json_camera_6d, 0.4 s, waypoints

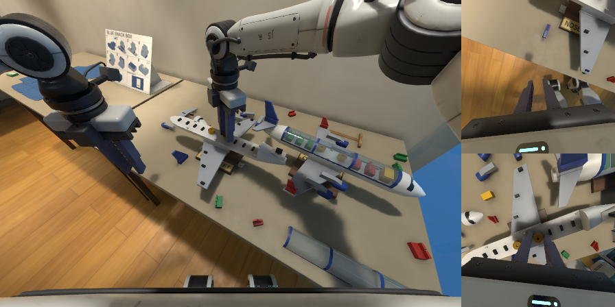R -14 -63 512, 0 66 75, 51 65 -57, 31. L -246 36 389, 0 66 75, 100 1 -1, 25. Base. Head 0 49. Camera 476, 0 -66 -75
{"right": {"position": [-0.014, -0.063, 0.512], "rotation": [0.861, -0.382, 0.336, 0.509, 0.648, -0.566], "gripper": 0.031}, "left": {"position": [-0.246, 0.036, 0.389], "rotation": [0.016, -0.751, 0.660, 1.000, 0.009, -0.013], "gripper": 0.025}, "base": [0.000, 0.000, 0.000], "head": [-0.001, 0.851]}

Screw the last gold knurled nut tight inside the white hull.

{"right": {"position": [-0.014, -0.063, 0.512], "rotation": [0.111, -0.747, 0.656, 0.994, 0.084, -0.073], "gripper": 0.031}, "left": {"position": [-0.245, 0.036, 0.389], "rotation": [0.017, -0.753, 0.658, 1.000, 0.009, -0.016], "gripper": 0.025}, "base": [0.000, 0.000, 0.000], "head": [-0.002, 0.851]}
